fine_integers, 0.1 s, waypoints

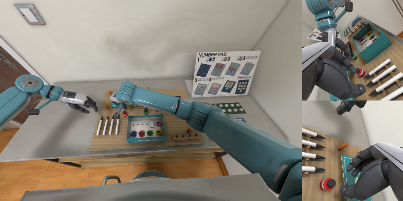R 486 137 907, 13 -11 -99, 64 76 0, 30, tips 15 25 125, 24 69 125, 6 69 125. L 436 275 953, 2 -20 -98, -7 98 -20, 17, tips 15 -25 125, 15 -70 125, 6 -43 74. Base. Camera 132 -5 1392, 62 -4 -78, -6 -100 0
48631,13701,90681,10228,27980,-830,2975,1503,2464,12461,2401,6941,12541,627,6936,12508,43563,27489,95265,-1056,31158,-3108,1683,1541,-2463,12462,1548,-6965,12542,622,-4325,7417,0,0,0

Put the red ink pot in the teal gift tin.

48635,13703,87677,10342,27958,-906,3029,1519,2368,12464,2398,6946,12539,625,6942,12505,43563,27587,95314,-875,31127,-3036,1689,1494,-2492,12378,1540,-6950,12541,616,-4342,7380,50,31,-7
